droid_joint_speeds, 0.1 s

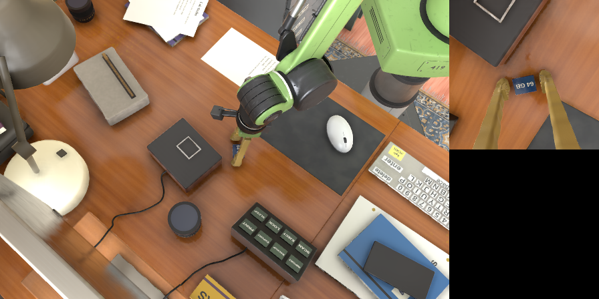R joints 68 43 161 -4 82 30, 261 -591 17, -2 -16 -99, -99 13 0, 52. Torso joints 251. Camera 647 -685 987, -37 6 -93, 15 99 1

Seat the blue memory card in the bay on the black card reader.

[0.00, 0.00, -0.03, 0.01, 0.06, 0.00, 0.56, -0.001]
